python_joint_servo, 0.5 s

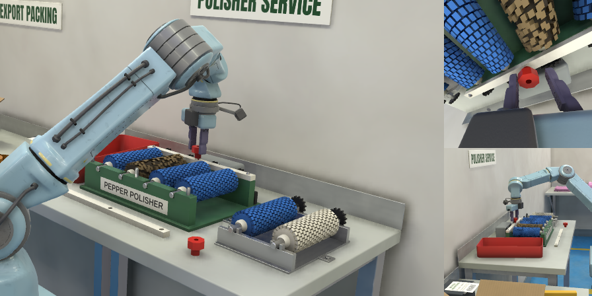R joints 28 46 63 82 -69 92 -152, 618 58 103, 0 0 -100, 32 95 0, 41. Torso joints 428. Camera -361 -811 404, 75 62 -22, 65 -76 7
arm.servo_j([0.497, 0.806, 1.106, 1.433, -1.201, 1.602, -2.647])
arm.gripper.move(0.041)
torso.move(0.428)

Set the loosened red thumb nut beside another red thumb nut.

arm.servo_j([0.393, 0.669, 0.838, 1.480, -0.920, 1.441, -1.950])
